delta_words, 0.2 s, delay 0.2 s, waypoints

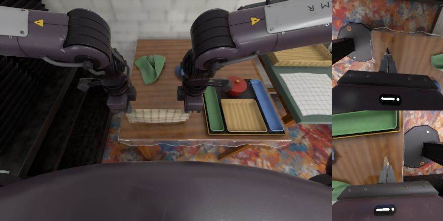R 79 420 246, 0 100 0, -1 0 -100, 2. L -140 422 247, 0 100 0, 0 0 100, 2. Base. Head 0 60. Camera 1249, 0 87 50, 100 0 0

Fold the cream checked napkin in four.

R down 4 near 42 tipaway 0 open 1 L down 2 near 42 tipnear 1 open 1 B500500500 E503499
